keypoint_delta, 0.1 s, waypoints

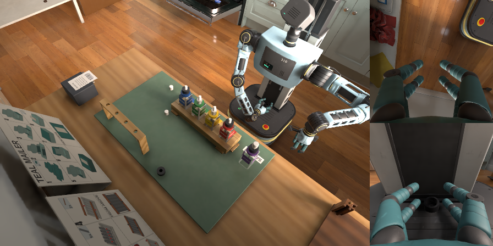R 644 1380 1132, 71 12 70, 70 0 -71, 46, tips 19 -31 131, 19 31 131, -19 31 131, -19 -31 131. L 581 1034 568, 0 100 1, 47 -1 88, 30, tips 18 23 131, 19 -23 131, -19 -24 132, -19 23 131. Base. Camera 1659, 0 83 56, 100 -1 0

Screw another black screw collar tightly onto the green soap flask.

R501498499509503490489502511t500512500i500488500m500488500r500512500 L499500501504499502498499495t500501500i500499500m500500500r500501500 B500500500
